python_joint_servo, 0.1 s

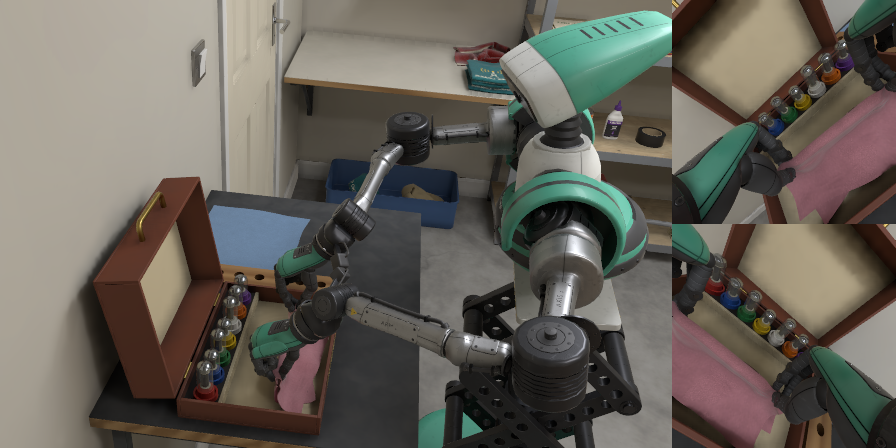R joints 90 -3 -93 80 -134 79 -99, 500 176 68, -1 0 -100, 99 13 -1, 0, tips 18 35 123, 23 50 125, 5 43 123, -10 43 56, -22 41 51. L joints 48 87 -51 115 65 -48 33, 487 365 66, -1 -1 -100, -100 7 1, 0, tips 16 -36 124, 24 -48 125, 8 -48 126, -10 -43 56, -22 -42 51. Torso joints 237. Base. Camera 273 1226 931, 12 -84 -53, -98 -19 6
right.servo_j([1.563, -0.060, -1.629, 1.394, -2.335, 1.374, -1.720])
right.gripper.move(0.000)
right.move_thumb(0.018, 0.035, 0.123)
right.move_index(0.023, 0.050, 0.125)
right.move_middle(0.005, 0.043, 0.123)
right.move_ring(-0.010, 0.043, 0.056)
right.move_little(-0.022, 0.041, 0.051)
left.servo_j([0.834, 1.526, -0.898, 2.012, 1.133, -0.834, 0.567])
left.gripper.move(0.000)
left.move_thumb(0.016, -0.036, 0.124)
left.move_index(0.024, -0.048, 0.125)
left.move_middle(0.008, -0.048, 0.126)
left.move_ring(-0.010, -0.043, 0.056)
left.move_little(-0.022, -0.042, 0.051)
torso.move(0.237)
base.move(0.000, 0.000, 0.000)

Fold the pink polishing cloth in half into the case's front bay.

right.servo_j([1.517, -0.084, -1.639, 1.298, -2.371, 1.312, -1.756])
right.move_thumb(0.017, 0.049, 0.118)
right.move_index(0.022, 0.042, 0.121)
right.move_middle(0.005, 0.037, 0.120)
right.move_ring(-0.011, 0.044, 0.056)
right.move_little(-0.021, 0.041, 0.052)
left.servo_j([0.826, 1.435, -0.909, 1.924, 1.085, -0.831, 0.546])
left.move_thumb(0.017, -0.057, 0.116)
left.move_index(0.021, -0.040, 0.122)
left.move_middle(0.005, -0.037, 0.120)
left.move_little(-0.021, -0.042, 0.051)
torso.move(0.238)
